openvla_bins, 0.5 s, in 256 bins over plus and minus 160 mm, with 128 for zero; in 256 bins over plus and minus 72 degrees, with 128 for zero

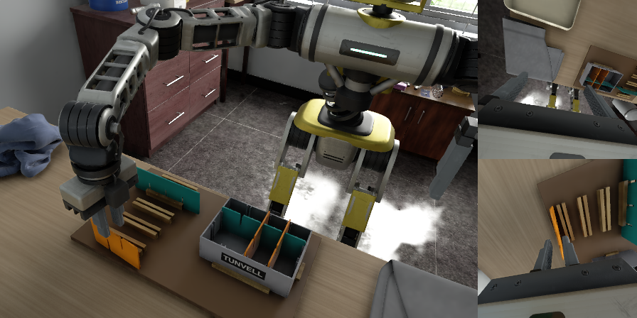R -229 117 587, -9 79 61, 51 -49 71, 21. L 281 49 356, -9 79 61, -92 -30 26, 110. Base. Camera 1311, 9 -79 -61

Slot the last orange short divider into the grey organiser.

126 148 144 128 128 128 48 128 128 128 128 128 128 255 128 128 128
